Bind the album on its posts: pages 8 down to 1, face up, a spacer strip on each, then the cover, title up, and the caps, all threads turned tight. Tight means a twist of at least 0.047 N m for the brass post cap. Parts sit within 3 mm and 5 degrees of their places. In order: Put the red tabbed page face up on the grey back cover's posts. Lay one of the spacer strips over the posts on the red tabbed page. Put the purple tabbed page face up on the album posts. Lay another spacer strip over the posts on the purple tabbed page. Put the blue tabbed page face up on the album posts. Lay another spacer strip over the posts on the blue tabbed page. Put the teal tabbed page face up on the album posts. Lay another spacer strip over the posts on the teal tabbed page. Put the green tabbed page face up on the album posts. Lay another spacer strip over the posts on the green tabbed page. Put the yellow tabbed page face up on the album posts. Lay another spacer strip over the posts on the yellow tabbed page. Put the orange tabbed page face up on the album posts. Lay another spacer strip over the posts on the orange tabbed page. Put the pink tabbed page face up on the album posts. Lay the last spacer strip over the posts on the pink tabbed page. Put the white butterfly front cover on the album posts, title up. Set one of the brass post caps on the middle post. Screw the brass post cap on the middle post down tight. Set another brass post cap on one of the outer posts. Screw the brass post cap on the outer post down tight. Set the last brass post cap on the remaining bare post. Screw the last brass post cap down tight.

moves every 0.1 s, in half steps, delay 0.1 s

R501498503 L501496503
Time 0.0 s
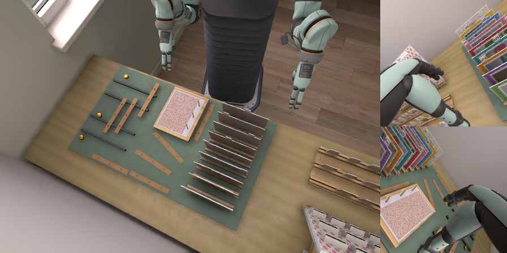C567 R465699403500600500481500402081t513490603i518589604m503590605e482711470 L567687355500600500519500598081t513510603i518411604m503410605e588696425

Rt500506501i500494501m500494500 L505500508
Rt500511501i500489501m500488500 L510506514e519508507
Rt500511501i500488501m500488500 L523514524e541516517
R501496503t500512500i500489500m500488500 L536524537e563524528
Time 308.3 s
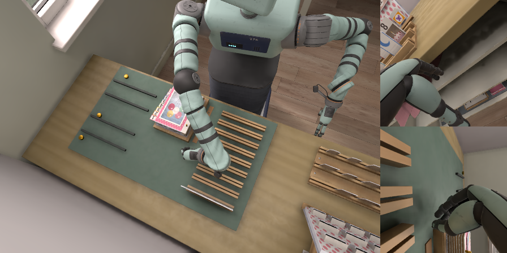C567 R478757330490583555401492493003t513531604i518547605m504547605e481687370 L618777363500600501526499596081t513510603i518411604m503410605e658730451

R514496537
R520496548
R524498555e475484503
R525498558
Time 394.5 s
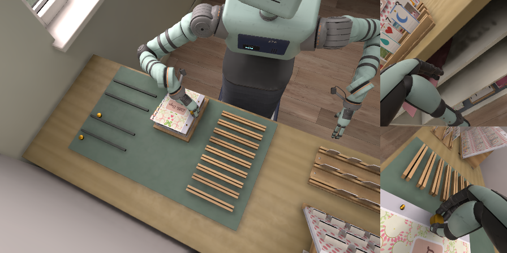C567 R481743368501600500569500428015t512525605i518553606m503552605e431734438 L635777360500600501526499597081t513510603i518411604m503410605e675730448

hold
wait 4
R503498502
hold
hold
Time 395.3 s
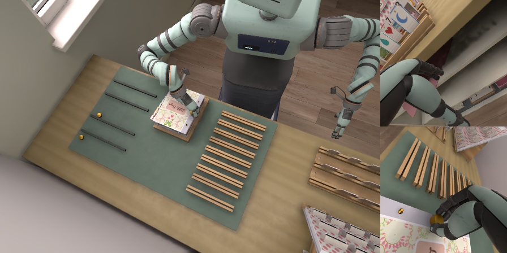C567 R482743368500600500564500423015t512525605i518553606m503551605e431735438 L635777360500600501526499597081t513510603i518411604m503410605e675730448

Rt501509498i500493498
Rt500503499i500498499m500499499
Rt500499500i500501500m500501500
Ri500502500m500502500
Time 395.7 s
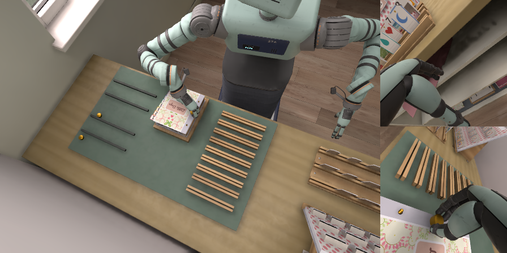C567 R482743368500600500564500423016t512523605i518553606m503552605e431735438 L635777360500600501526499597081t513510603i518411604m503410605e675730448

Rt501499500i500502500m500502500
Rt501498500i500503500m500503500
Rt501495500i500507500m500506500
Ri500505500
Rt500498500
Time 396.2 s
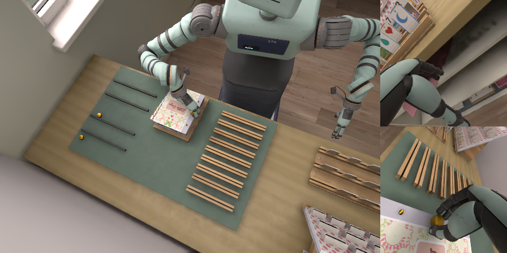C567 R482743368500600500564500423023t512520605i518557606m503555605e431735438 L635777360500600501526499597081t513510603i518411604m503410605e675730448

Rt500501500m501502500
R499498502500498500500i500500499
R499498502500486500500i500499499
R501496503500468500500
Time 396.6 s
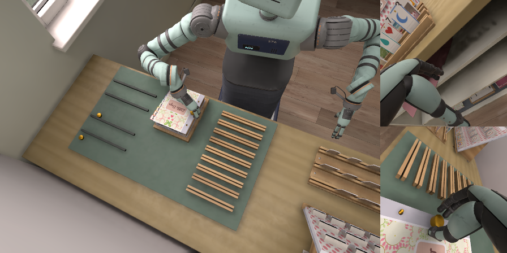C567 R482744368500600500565500424028t513519605i518560606m503559605e431735438 L635777360500600501526499597081t513510603i518411604m503410605e675730448

R501496503500438500500
R499498502500410500500
R500498500500398500500
R500496500500394500500e492448434
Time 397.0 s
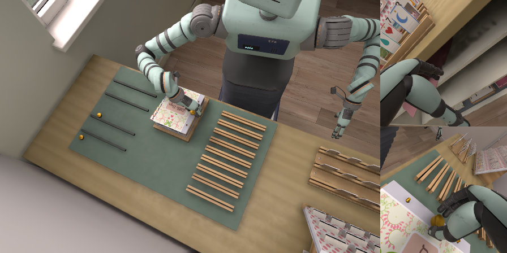C567 R482744369500600500591501459027t513520605i518559605m504560605e429730434 L635777360500600501526499597081t513510603i518411604m503410605e675730448

R499496502500394500500
R501496503500396500500
R501496503498396499500
R500496500498396499500
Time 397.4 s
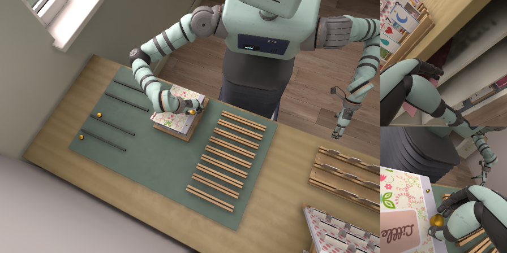C567 R482744368500600501593500538027t513520605i518559605m504560605e428717418 L635777360500600501526499597081t513510603i518411604m503410605e675730448

R500498500499394502500
R502498501499394502500
R501496503498394499500
R501496503498394499500
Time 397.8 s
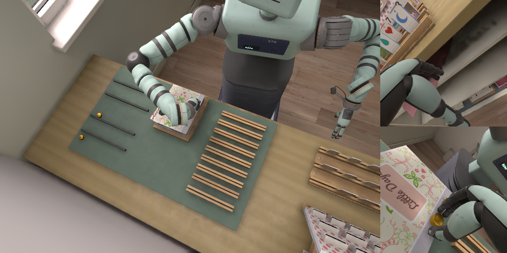C567 R482744368499600500538500593027t513520605i518559605m504560605e433701403 L635777360500600501526499597081t513510603i518411604m503410605e675730448

R501498503500394500500
R501498503500394500500
R501496503500396500500
R499496502500396500500e525448483
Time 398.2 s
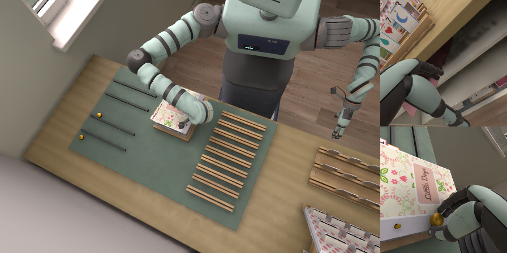C567 R482744368500600500459500591027t513520605i518559605m504560605e440685393 L635777360500600501526499597081t513510603i518411604m503410605e675730448

R500498500500394500500
R501498503500396500500
R501496503500396500500
R501496503500400500500
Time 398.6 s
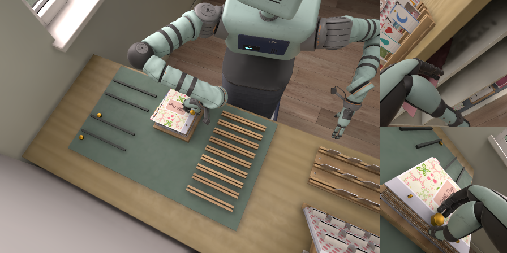C567 R482744368500600500406500534027t513520605i518559605m504560605e444674391 L635777360500600501526499597081t513510603i518411604m503410605e675730448

R501496503500426500500
R499498502500454500500
R499498502500478500500
hold
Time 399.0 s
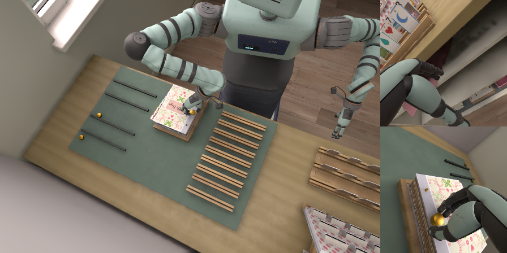C567 R482743368500600500403500477027t513520605i518559605m504560605e443668396 L635777360500600501526499597081t513510603i518411604m503410605e675730448

hold
hold
R499498502
R497498501
hold
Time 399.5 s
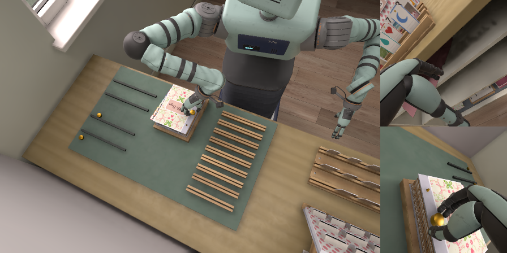C567 R482743368500600500403500474027t513520605i518559605m504560605e442668396 L635777360500600501526499597081t513510603i518411604m503410605e675730448

hold
hold
Rt500506500i500496500m500495500
hold
Rt500506500i500496500m500495500
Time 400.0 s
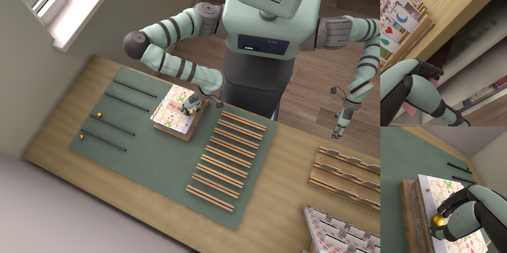C567 R482743368500600500403500474023t513522605i518557605m504557605e442668396 L635777360500600501526499597081t513510603i518411604m503410605e675730448

Rt500506500i500496500m500495500
Rt500500499i500496500m500495500
Rt500503499i499500500m500499500
Rt500507498i500498499m500499499
Rt501512497i500495498m500498498
Rt501513496i500494498m500497498
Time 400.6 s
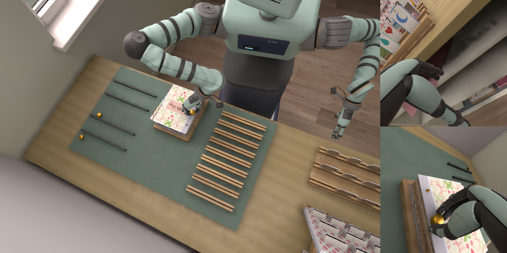C567 R482743368500600500403500474017t513524605i517555605m504554606e442668396 L635777360500600501526499597081t513510603i518411604m503410605e675730448

hold
R498498503499506497500
R496498502498520499500t501511497
R496498502500546500500e509518482
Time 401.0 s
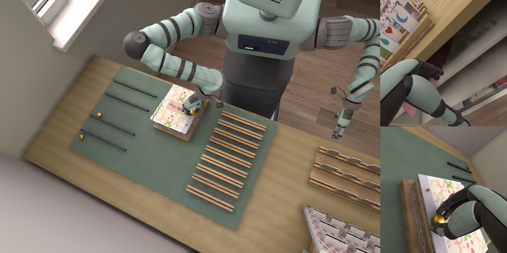C567 R482744368500600500403500476015t513526604i518554605m503554605e442668396 L635777360500600501526499597081t513510603i518411604m503410605e675730448

R498498503500578500500
R498498503500600500500
R498498503500604500500
R498498503500604500500
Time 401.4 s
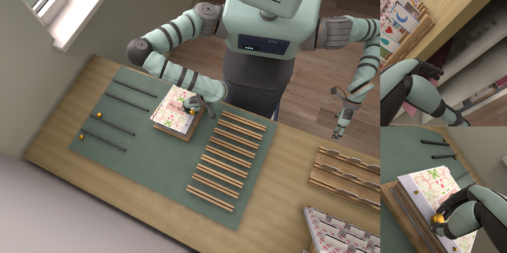C567 R481744368500600500404500529015t513526604i518554605m504553605e444673392 L635777360500600501526499597081t513510603i518411604m503410605e675730448

R498498503500604500500e480558506
R500498504500604500500
R500498504500604500500
R500498504500604500500
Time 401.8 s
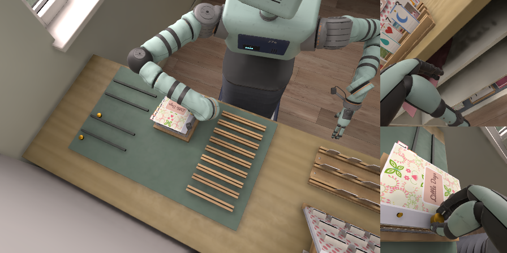C567 R481744368500600500455500589015t514526604i518554605m504553605e440685393 L635777360500600501526499597081t513510603i518411604m503410605e675730448

R500498504498604499500
R500498504498604499500t499511497
R501498503500604500500
R502498504500604500500e478582564
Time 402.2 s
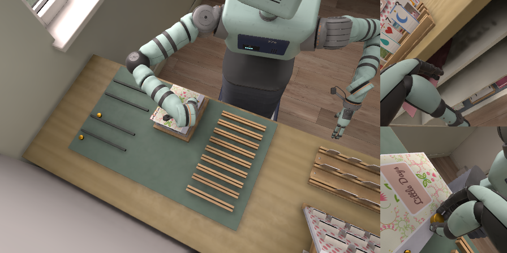C567 R481744368500600500532500595015t514526605i518554605m504553605e433700402 L635777360500600501526499597081t513510603i518411604m503410605e675730448

R502498504498604499500
R502498504500606500500
R503498502499606502500
R502498501497604501500
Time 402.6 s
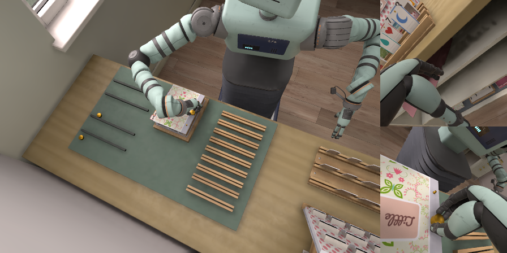C567 R481744369500600500590500543015t512525605i518554605m503553605e429716418 L635777360500600501526499597081t513510603i518411604m503410605e675730448

R502498501498604499500e503558570
R503498499500606500500
R503498499500606500500
R503498499498590499500e513536539
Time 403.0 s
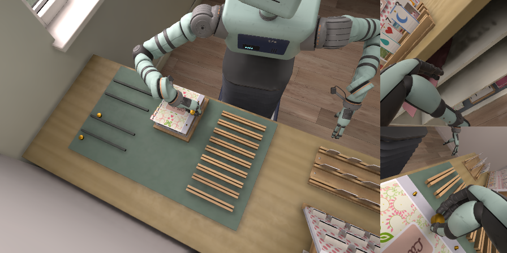C567 R481744369499600501594501465015t512526605i518554605m503554605e429728433 L635777360500600501526499597081t513510603i518411604m503410605e675730448

R502498501498562499500
R502498501500534500500
hold
R500498500500502500500
